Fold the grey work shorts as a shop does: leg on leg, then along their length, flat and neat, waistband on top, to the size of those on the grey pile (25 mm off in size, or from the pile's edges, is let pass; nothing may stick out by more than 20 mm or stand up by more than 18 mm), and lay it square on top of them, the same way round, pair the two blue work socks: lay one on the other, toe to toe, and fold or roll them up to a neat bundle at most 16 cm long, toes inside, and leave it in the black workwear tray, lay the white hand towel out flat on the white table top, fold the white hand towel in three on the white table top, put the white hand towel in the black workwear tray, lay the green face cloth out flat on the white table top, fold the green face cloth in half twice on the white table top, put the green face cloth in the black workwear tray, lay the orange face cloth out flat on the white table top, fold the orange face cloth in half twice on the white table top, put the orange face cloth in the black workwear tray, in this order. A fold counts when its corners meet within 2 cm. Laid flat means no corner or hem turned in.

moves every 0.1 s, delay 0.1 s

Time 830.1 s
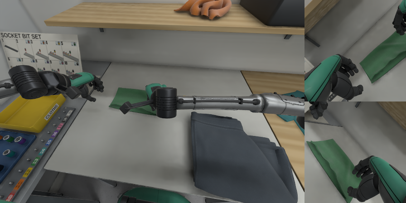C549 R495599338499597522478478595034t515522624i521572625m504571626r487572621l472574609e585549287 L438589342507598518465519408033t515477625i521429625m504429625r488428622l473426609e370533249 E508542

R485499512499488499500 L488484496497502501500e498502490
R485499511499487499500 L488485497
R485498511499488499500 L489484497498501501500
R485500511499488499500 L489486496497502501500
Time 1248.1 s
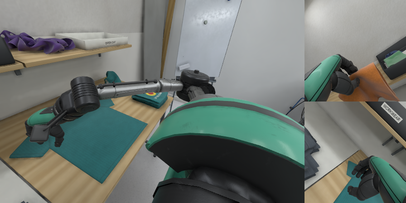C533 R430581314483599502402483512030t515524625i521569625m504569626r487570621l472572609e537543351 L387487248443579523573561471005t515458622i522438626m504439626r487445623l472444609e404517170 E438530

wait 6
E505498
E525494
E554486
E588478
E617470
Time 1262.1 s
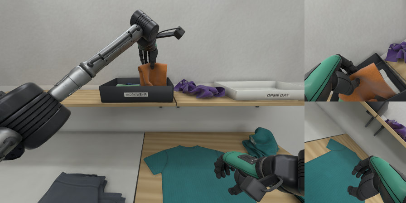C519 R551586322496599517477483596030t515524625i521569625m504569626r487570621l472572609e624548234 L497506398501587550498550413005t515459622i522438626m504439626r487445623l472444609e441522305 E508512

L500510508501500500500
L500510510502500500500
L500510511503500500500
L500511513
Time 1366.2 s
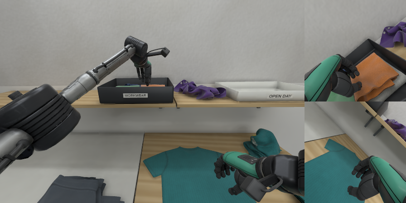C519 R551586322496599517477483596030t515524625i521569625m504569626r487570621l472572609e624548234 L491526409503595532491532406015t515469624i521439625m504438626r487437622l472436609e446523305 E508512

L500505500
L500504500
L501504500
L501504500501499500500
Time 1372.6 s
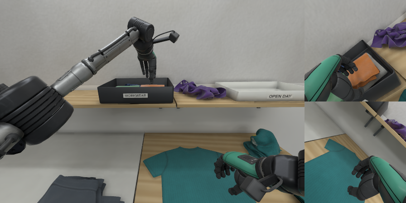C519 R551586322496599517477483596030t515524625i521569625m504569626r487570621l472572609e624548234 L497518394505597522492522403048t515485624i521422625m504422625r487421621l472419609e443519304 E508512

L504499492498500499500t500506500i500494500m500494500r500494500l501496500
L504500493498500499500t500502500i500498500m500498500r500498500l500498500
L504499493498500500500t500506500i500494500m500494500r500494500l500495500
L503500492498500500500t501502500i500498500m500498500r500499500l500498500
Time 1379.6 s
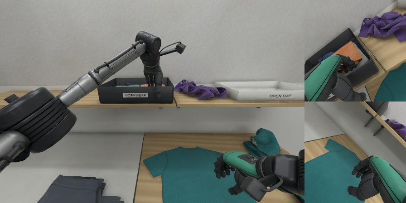C519 R551585322496599517477483596030t515524625i521569625m504569626r487570621l472572609e624548234 L504533386509599505494505400071t515496624i521410625m504410625r487410622l472408608e443524305 E508512

L501508501
L501508501
L501505501
L501501502
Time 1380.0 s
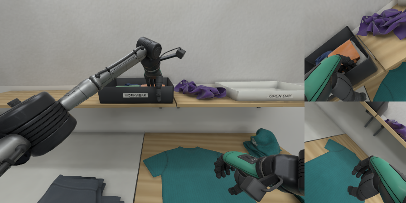C519 R551585322496599517477483596030t515524625i521569625m504569626r487570621l472572609e624548234 L504537387509599505495505400071t515496624i521410625m504410625r487410622l472408608e442527306 E508512

L501499503
L501499503
L501500502
L501500502
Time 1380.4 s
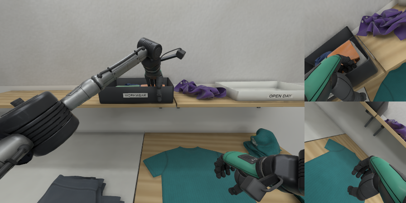C519 R551585322496599517477483596030t515524625i521569625m504569626r487570621l472572609e624548234 L504537388509599505494505400071t515496624i521410625m504410625r487410622l472408608e444526306 E508512

L501500503
L501499503
L501499502
L501499502
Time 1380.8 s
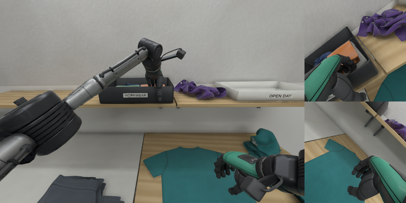C519 R551585322496599517477483596030t515524625i521569625m504569626r487570621l472572609e624548234 L505537389509599505495505400071t515496624i521410625m504410625r487410622l472408608e445526306 E508512

L501500502
L502500501
L503500500
hold
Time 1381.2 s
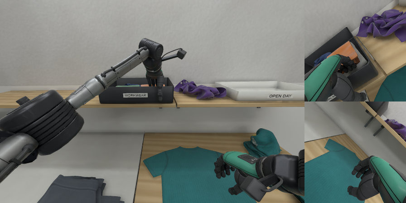C519 R551585322496599517477483596030t515524625i521569625m504569626r487570621l472572609e624548234 L506537390509599505495505400071t515496624i521410625m504410625r487410622l472408608e447526306 E508512

L502499500
L502499500
L503500500
L502500500
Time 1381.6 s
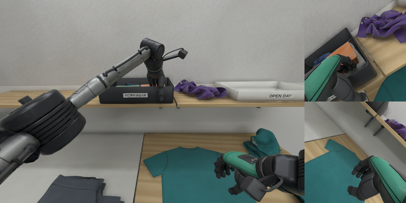C519 R551585322496599517477483596030t515524625i521569625m504569626r487570621l472572609e624548234 L507537390509599505495505400071t515496624i521410625m504410625r487410622l472408608e448525305 E508512

hold
hold
L501500500
L502500500
L502499499500501501500
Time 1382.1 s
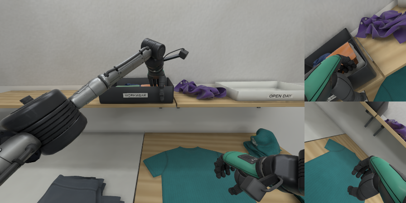C519 R551585322496599517477483596030t515524625i521569625m504569626r487570621l472572609e624548234 L507537390509599505495505400071t515496624i521410625m504410625r487410622l472408608e449525305 E508512

L502499499
L502499500
L502499500
L501499498
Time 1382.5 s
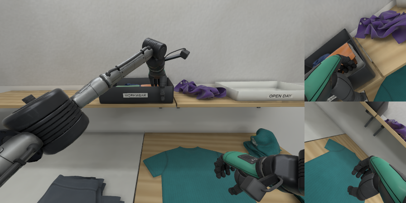C519 R551585322496599517477483596030t515524625i521569625m504569626r487570621l472572609e624548234 L508537390509600505494505400071t515496624i521410625m504410625r487410622l472408608e450525305 E508512

L499499497
L499499498
L499499498
L500499497
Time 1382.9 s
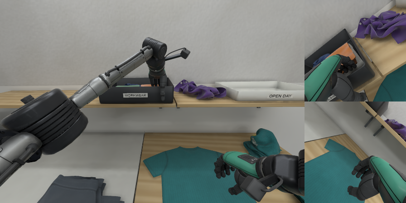C519 R551585322496599517477483596030t515524625i521569625m504569626r487570621l472572609e624548234 L508537389509600505494505400071t515496624i521410625m504410625r487410622l472408608e449525305 E508512

L500499497
L499498497
L499499497
hold
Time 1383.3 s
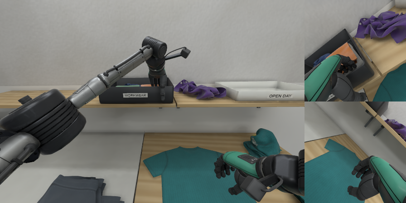C519 R551585322496599517477483596030t515524625i521569625m504569626r487570621l472572609e624548234 L508536388509600505494505400071t515496624i521410625m504410625r487410622l472408608e448525305 E508512

hold
hold
L498495498
L496492497
L496490497
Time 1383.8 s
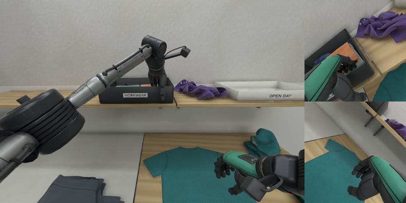C519 R551585322496599517477483596030t515524625i521569625m504569626r487570621l472572609e624548234 L507535387509600505494505400071t515496624i521410625m504410625r487410622l472408608e447525305 E508512

L496490497
L494489497
L492489498
L491489499
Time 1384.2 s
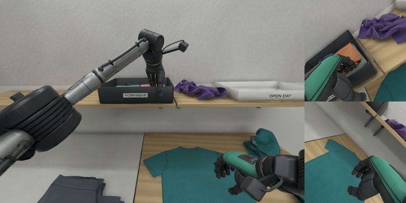C519 R551585322496599517477483596030t515524625i521569625m504569626r487570621l472572609e624548234 L505531386509600505494505400071t515496624i521410625m504410625r487410622l472408608e446523305 E508512

L491489499499499500500
L494493499
L498497499500500500500
hold
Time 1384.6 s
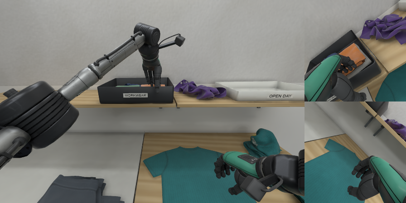C519 R551585322496599517477483596030t515524625i521569625m504569626r487570621l472572609e624548234 L502527386509600504494505400071t515496624i521410625m504410625r487410622l472408608e446521305 E508512

hold
L494498504501500502500
L488496509502500504500
L486494510502500505500
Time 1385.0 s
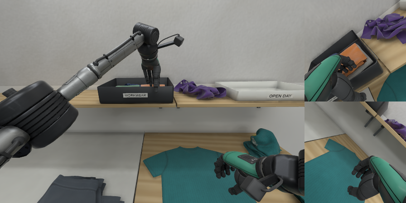C519 R551585322496599517477483596030t515524625i521569625m504569626r487570621l472572609e624548234 L500527387507600505494506400071t515496624i521410625m504410625r487410622l472408608e445521305 E508512

L486495510501500506500
L488497509501500506500
L491499507501499505500
L492501507501499504500
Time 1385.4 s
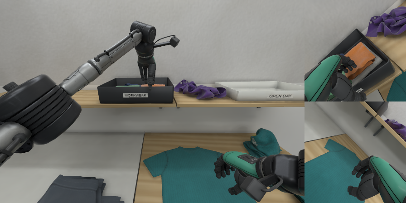C519 R551585322496599517477483596030t515524625i521569625m504569626r487570621l472572609e624548234 L495525391498600507494507400071t515496624i521410625m504410625r487410622l472408608e448519303 E508512

L492501507501500505500
L492501507501500505500
L492501506500500504500
L495500504500500503500
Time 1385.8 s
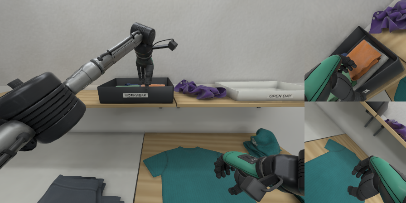C519 R551585322496599517477483596030t515524625i521569625m504569626r487570621l472572609e624548234 L491526394492599507494507400071t515496624i521410625m504410625r487410622l472408608e451517303 E508512

hold
hold
hold
L499503500
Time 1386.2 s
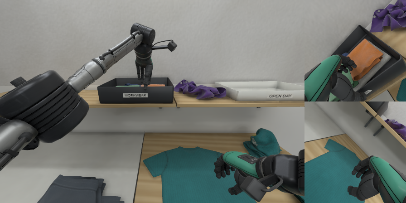C519 R551585322496599517477483596030t515524625i521569625m504569626r487570621l472572609e624548234 L490526395490599508493507400071t515496624i521410625m504410625r487410622l472408608e453517302 E508512

L499506499
L499507499500499499500
L499506499
L499506499
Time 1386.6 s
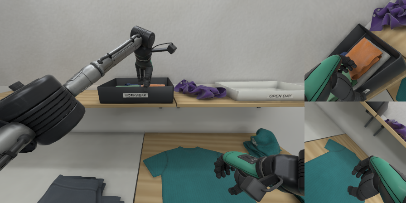C519 R551585322496599517477483596030t515524625i521569625m504569626r487570621l472572609e624548234 L490528395490599508494507400071t515496624i521410625m504410625r487410622l472408608e450519303 E508512

L499506499
L499506500
L499506500e494501500
L499504500
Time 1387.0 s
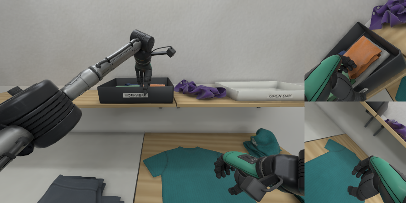C519 R551586322496599517477483596030t515524625i521569625m504569626r487570621l472572609e624548234 L489531395491599508495507400071t515496624i521410625m504410625r487410622l472408608e447521304 E508512

L497501499
L497500499
L497499500
L497500501
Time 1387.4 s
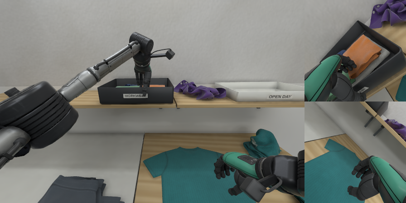C519 R551586322496599517477483596030t515524625i521569625m504569626r487570621l472572609e624548234 L488532395490599508494507400071t515496624i521410625m504410625r487410622l472408608e445521305 E508512

L497500500
hold
L499500500
hold
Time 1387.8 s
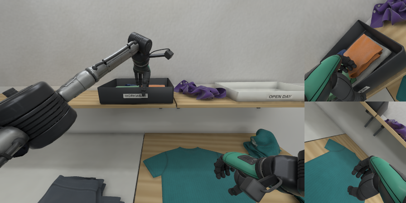C519 R551586322496599517477483596030t515524625i521569625m504569626r487570621l472572609e624548234 L487532395491599508494507400071t515496624i521410625m504410625r487410622l472408608e444521305 E508512

hold
L499499499
hold
L498499500
L498500500
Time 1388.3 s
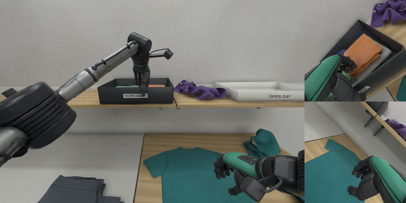C519 R551586322496599517477483596030t515524625i521569625m504569626r487570621l472572609e624548234 L487532395491599508494507400071t515496624i521410625m504410625r487410622l472408608e444522305 E508512

L498500500
L498500500500501501500
hold
hold
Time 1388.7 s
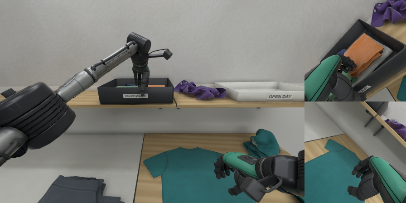C519 R551586322496599517477483596030t515524625i521569625m504569626r487570621l472572609e624548234 L486532395490599508494507400071t515496624i521410625m504410625r487410622l472408608e444522305 E508512

hold
L499500500500499500500
L499502500
hold
L498501500
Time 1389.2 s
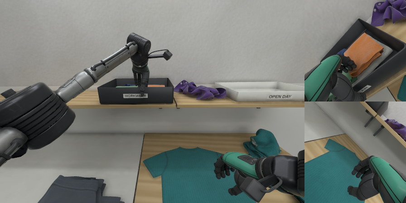C519 R551586322496599517477483596030t515524625i521569625m504569626r487570621l472572609e624548234 L486533395490599507494507400071t515496624i521410625m504410625r487410622l472408608e443522305 E508512

hold
L498500499
L498499499
L498499500
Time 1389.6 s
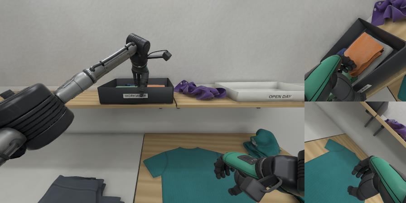C519 R551586322496599517477483596030t515524625i521569625m504569626r487570621l472572609e624548234 L485533395490599508494507400071t515496624i521410625m504410625r487410622l472408608e443522305 E508512

hold
hold
hold
L499500499
hold
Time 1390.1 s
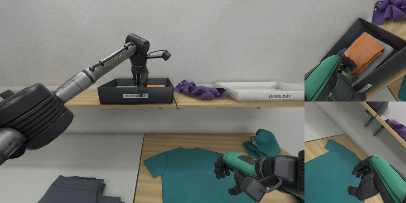C519 R551586322496599517477483596030t515524625i521569625m504569626r487570621l472572609e624548234 L485533395490599508494507400071t515496624i521410625m504410625r487410622l472408608e442522305 E508512

L498500500
L498500500
L498500500500500499500
L498500500
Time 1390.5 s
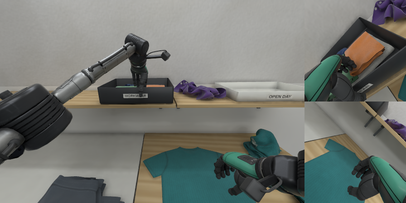C519 R551586322496599517477483596030t515524625i521569625m504569626r487570621l472572609e624548234 L484533395490599508494507400071t515496624i521410625m504410625r487410622l472408608e442522305 E508512

hold
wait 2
L499500500
L498500500
L498500500500500501500
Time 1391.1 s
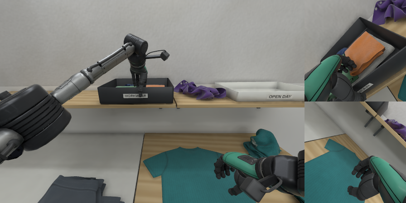C519 R551586322496599517477483596030t515524625i521569625m504569626r487570621l472572609e624548234 L484533395491599508494507400071t515496624i521410625m504410625r487410622l472408608e441523305 E508512

L498500500m500500501
hold
hold
Lm499500500
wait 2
L500497499
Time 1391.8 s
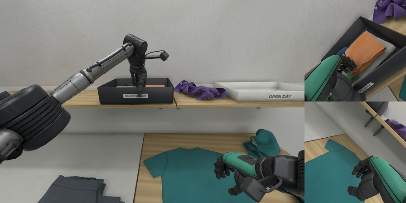C519 R551586322496599517477483596030t515524625i521569625m504569626r487570621l472572609e624548234 L483533395490599508494507400071t515496624i521410625m504410626r487410622l472408608e441523305 E508512

L500495499
L500494499
L500494499
L500494500m501500500
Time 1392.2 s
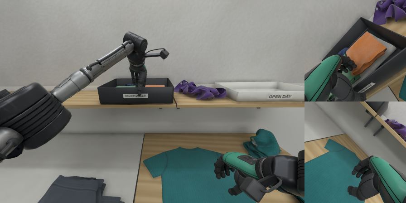C519 R551586322496599517477483596030t515524625i521569625m504569626r487570621l472572609e624548234 L483532395490599508494507400071t515496624i521410625m503410626r487410622l472408608e441522305 E508512

L500495500500501499500
L500493499501501498500
L501491497501500497500
L501490497501500497500
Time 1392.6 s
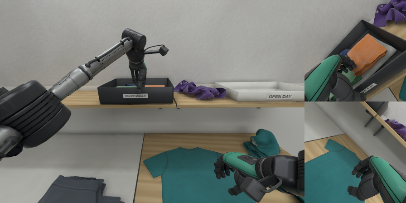C519 R551586322496599517477483596030t515524625i521569625m504569626r487570621l472572609e624548234 L483529395492599508493508401071t515496624i521410625m504410626r487410622l472408608e441521304 E508512

L501490497501500497500
hold
L500498499500500499500
hold
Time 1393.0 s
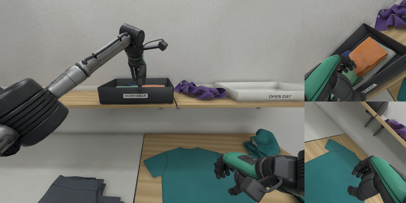C519 R551586322496599517477483596030t515524625i521569625m504569626r487570621l472572609e624548234 L484526394495599509494509401071t515496624i521410625m504410626r487410622l472408608e441520304 E508512

hold
L497491498502500499500
L493482496504500498500
L491479495505500497500
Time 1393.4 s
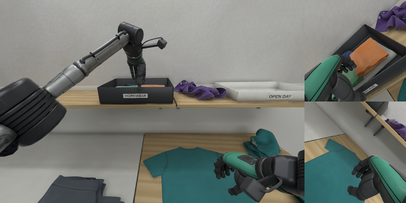C519 R551586322496599517477483596030t515524625i521569625m504569626r487570621l472572609e623548234 L483523393496599511494511401071t515496624i521410625m504410626r487410622l472408608e439520304 E508512

L490481495505501497500
L486486497505501498500
L480491499504500499500
L477493500503500499500e479500496
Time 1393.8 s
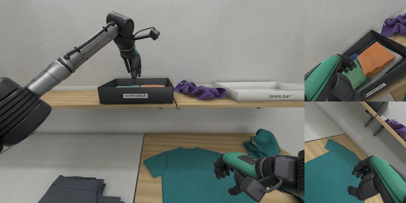C519 R551586322496599517477483596030t515524625i521569625m504569626r487570621l472572609e624548234 L478516392500598519494519402071t515496624i521410625m504410626r487410622l472408608e432519303 E508512

L477493499503501499500
L478493499503501499500
L478492499503501499500
L478494499503501499500
